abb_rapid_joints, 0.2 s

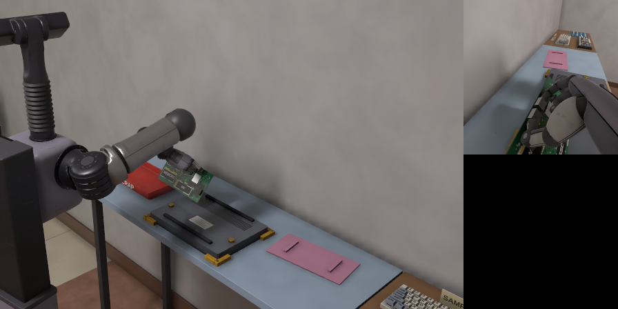R joints 109 18 55 98 67 101 18, 552 -120 131, 68 -17 -71, -25 -97 0, 21, tips 13 16 91, 14 61 92, 5 38 53, -8 36 47. Torso joints 744. Base. Camera -802 -1168 991, 75 51 -43, 57 -82 3
MoveAbsJ [108.6,18.4,54.9,98.2,66.7,100.8,17.6], vmax, fine, tool0;
g_MoveTo 21.3;
Set_thumb [13.0,15.8,90.8];
Set_index [13.7,61.3,91.6];
Set_middle [5.1,38.1,52.6];
Set_ring [-8.4,35.7,47.1];
Set_torso [743.6];
Set_base [0.0,0.0,0.0];

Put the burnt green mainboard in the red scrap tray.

MoveAbsJ [108.7,18.6,55.0,98.4,66.8,100.8,17.6], vmax, fine, tool0;
g_MoveTo 5.9;
Set_thumb [14.2,28.5,87.3];
Set_index [15.8,48.4,87.0];
Set_middle [5.1,37.6,53.3];
Set_ring [-8.4,35.7,47.0];
Set_base [1.9,58.9,0.9];
